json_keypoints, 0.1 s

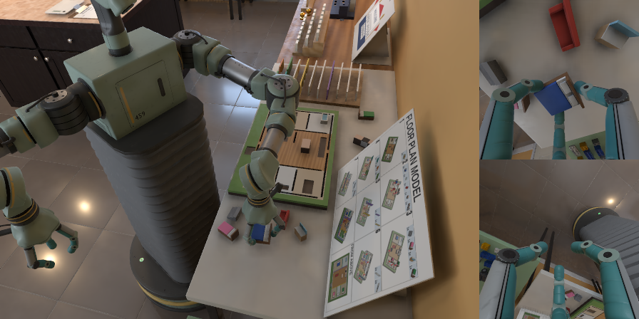R 278 -431 210, 0 1 -100, -51 86 0, 43, tips 0 -29 147, 26 15 147, -26 15 147. L 532 11 55, 1 0 -100, 83 56 1, 57, tips 0 35 146, 32 -18 146, -33 -18 146. Base. Camera 941 -398 928, -54 47 -70, 71 70 -8
{"right": {"points": [277.8, -432.0, 329.6, 294.2, -458.6, 209.4, 262.0, -403.9, 209.7], "thumb": [0.0, -29.5, 147.1], "index": [25.8, 15.0, 146.6], "middle": [-25.8, 14.9, 146.6]}, "left": {"points": [530.7, 11.1, 175.0, 563.6, 32.6, 55.3, 500.0, -10.7, 54.8], "thumb": [0.0, 35.1, 145.9], "index": [32.3, -17.8, 146.0], "middle": [-32.7, -18.1, 146.4]}, "base": [0.0, 0.0, 0.000]}

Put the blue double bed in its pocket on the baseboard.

{"right": {"points": [277.8, -431.7, 329.7, 294.3, -458.6, 209.6, 261.8, -403.5, 209.8], "thumb": [0.0, -29.8, 147.1], "index": [26.2, 15.0, 146.7], "middle": [-26.2, 15.0, 146.7]}, "left": {"points": [493.3, 77.0, 176.7, 515.1, 98.7, 56.7, 471.5, 54.6, 56.8], "thumb": [0.0, 28.3, 144.2], "index": [19.6, -13.3, 143.0], "middle": [-19.9, -12.7, 143.3]}, "base": [0.0, 0.1, 0.000]}
